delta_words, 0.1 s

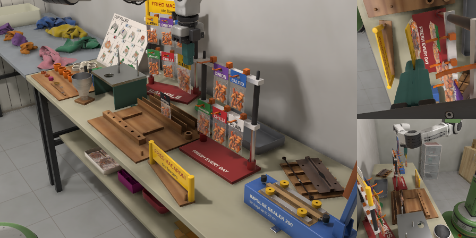R 22 513 1417, 0 100 0, 80 0 60, 1. Base. Camera 882, -1 46 89, 100 2 0

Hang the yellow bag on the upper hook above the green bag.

R right 24 up 1 near 20 tipaway 0 close 1 B500500500
